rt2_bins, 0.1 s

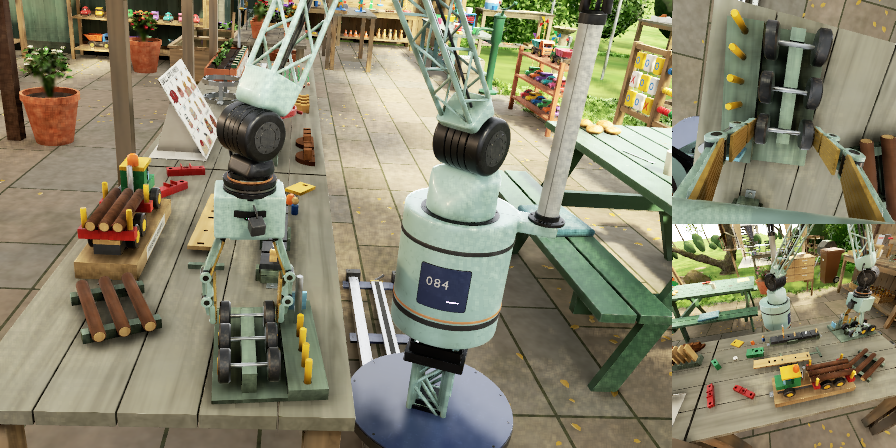R 615 -304 56, 0 0 -100, 46 -89 0, 109. Base. Camera 1509 122 667, -88 -26 -40, -32 95 7

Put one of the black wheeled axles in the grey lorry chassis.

0 128 128 128 128 128 128 155 128 128 128
